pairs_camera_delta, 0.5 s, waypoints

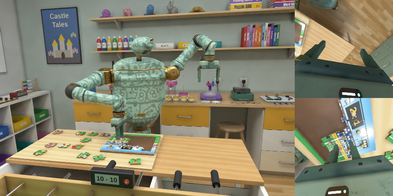R -160 225 1302, 3 98 21, -36 21 -91, 34. L 390 -116 1417, 2 98 21, 99 -5 14, 110. Base. Camera 555, -2 -98 -21

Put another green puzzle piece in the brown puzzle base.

R: position x=-87 y=+40 z=-152 rotation rx=-0.3 ry=+0.1 rz=-0.2 | L: position x=+0 y=+0 z=+0 | base forward=+0 left=+0 turn_left=+0.0
